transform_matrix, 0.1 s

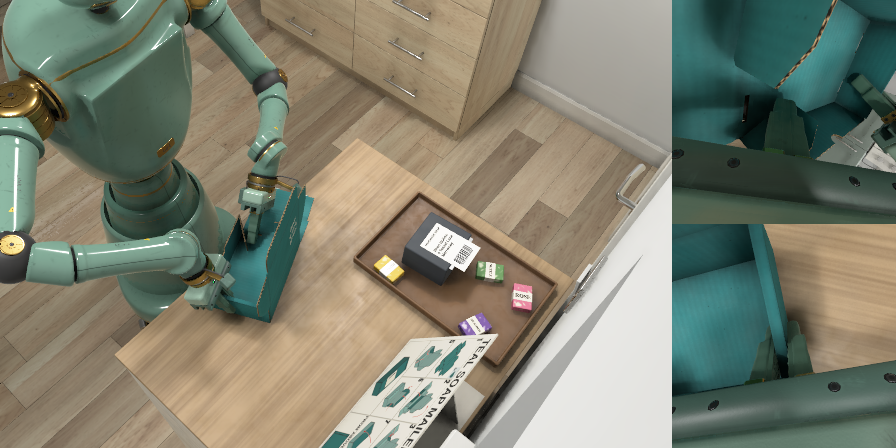R 540 -230 835, 38 13 -92, 31 -95 0, 9. L 469 -64 827, 22 -67 -71, 21 -68 70, 0. Base. Camera 1039 -605 2061, -29 47 -84, 83 55 2
right matrix: 0.872 0.308 0.381 0.540 0.281 -0.951 0.125 -0.230 0.401 -0.002 -0.916 0.835; gripper: 0.009
left matrix: 0.952 0.210 0.223 0.469 0.306 -0.679 -0.667 -0.064 0.011 0.703 -0.711 0.827; gripper: 0.000
base: 0.000 0.000 0.000

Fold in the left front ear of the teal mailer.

right matrix: 0.871 0.308 0.383 0.540 0.280 -0.951 0.128 -0.230 0.404 -0.004 -0.915 0.834; gripper: 0.000
left matrix: 0.951 0.210 0.228 0.465 0.309 -0.677 -0.667 -0.064 0.014 0.705 -0.709 0.827
